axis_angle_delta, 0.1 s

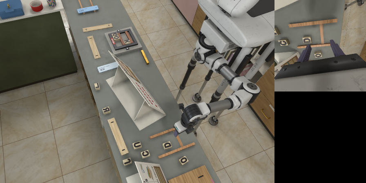R 604 348 121, 1 -1 -100, -100 -5 -1, 64. Base. Camera 1050 626 1212, -27 -46 -84, -90 44 4

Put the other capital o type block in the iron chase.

position: 1.9 6.4 -2.8; rotation: 0.74 -0.28 0.61 0.6
base: 0.0 0.0 0.0
